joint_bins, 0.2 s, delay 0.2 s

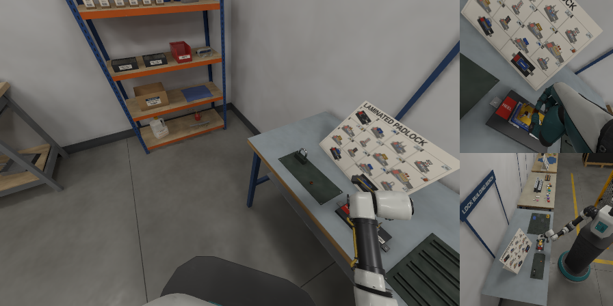R joints 10 19 97 -9 -82 48, 469 -410 69, 0 0 -100, 67 -74 0, 2, tips 18 34 106, 18 57 108, 6 45 62, -10 43 56, -22 41 51. Torso joints 441. Base. Camera 68 17 691, 66 18 -73, 26 -96 0

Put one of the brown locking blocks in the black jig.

128 128 127 128 129 129 0 128 128 128 128 128 128 128 128 128 128 128 128 128 128 128 128 128 128 128
